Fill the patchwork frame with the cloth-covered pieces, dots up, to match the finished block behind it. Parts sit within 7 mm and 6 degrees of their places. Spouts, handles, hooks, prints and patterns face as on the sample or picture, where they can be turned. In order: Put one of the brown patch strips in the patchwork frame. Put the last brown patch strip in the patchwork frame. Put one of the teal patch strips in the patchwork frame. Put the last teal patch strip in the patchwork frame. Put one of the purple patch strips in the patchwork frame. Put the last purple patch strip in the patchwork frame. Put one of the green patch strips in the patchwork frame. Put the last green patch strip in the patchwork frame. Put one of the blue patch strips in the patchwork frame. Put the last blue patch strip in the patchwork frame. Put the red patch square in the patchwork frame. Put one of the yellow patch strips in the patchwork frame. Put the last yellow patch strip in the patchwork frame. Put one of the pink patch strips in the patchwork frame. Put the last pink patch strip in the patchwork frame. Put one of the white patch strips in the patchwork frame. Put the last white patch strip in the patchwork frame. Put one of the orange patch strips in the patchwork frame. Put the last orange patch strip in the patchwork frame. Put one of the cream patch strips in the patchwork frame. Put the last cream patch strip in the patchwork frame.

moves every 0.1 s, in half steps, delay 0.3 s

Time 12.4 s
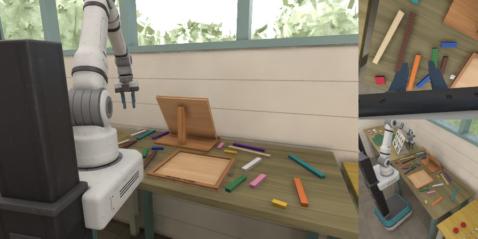C514 R436557544505600500600495499035e434442469

R472518492500532504500
R483508494501524503500
R492502497501514503500
hold
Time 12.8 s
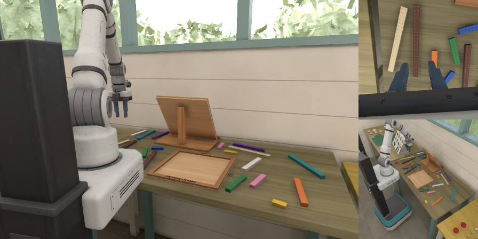C514 R427567541501600500596499471035e431445473

hold
R500498500
hold
hold
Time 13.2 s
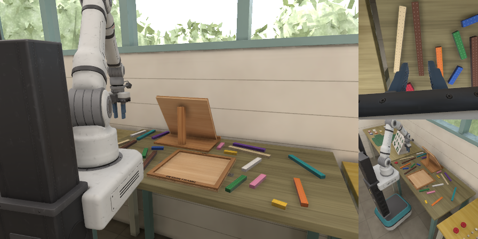C514 R425567541500600500593500463035e431445473

R500516500
R500536500
R500556500
R500568500
R501572498
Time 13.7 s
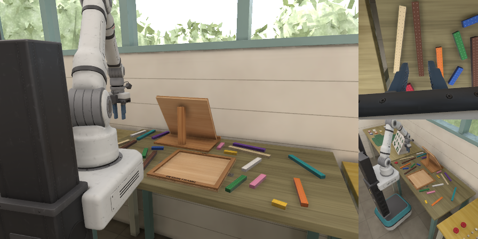C514 R425569541500600500593500463035e431445473

R500574500
R502574501
R500574500
R501574498
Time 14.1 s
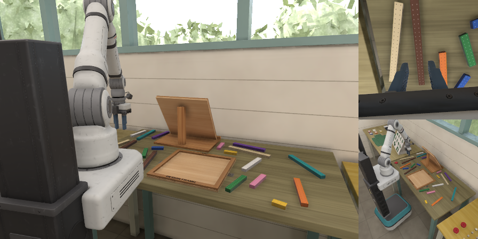C514 R425583541500600500593500463035e430451481

R501570498
R500556500
R500540500
R500524500
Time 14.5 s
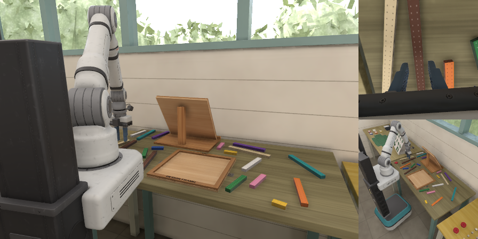C514 R426599540500600500593500463035e429460491

R500512500
hold
R500500500
R500500500500500500465
